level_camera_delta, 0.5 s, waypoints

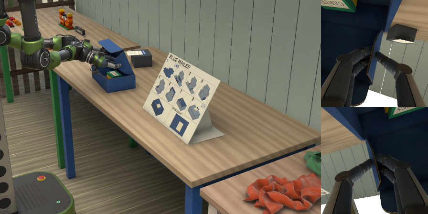R -216 851 2385, 81 34 49, -45 -18 87, 0, tips 0 -9 144, 12 5 146, -12 5 146. L -306 850 2577, 90 35 25, -30 11 95, 0, tips 0 7 145, 12 -8 146, -12 -6 146. Base. Camera 995, 0 42 91, 100 0 0

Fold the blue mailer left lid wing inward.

R485530494516499468501t500520488i500481490m500482490 L485528491516501468500t500478487i500520489m500518490
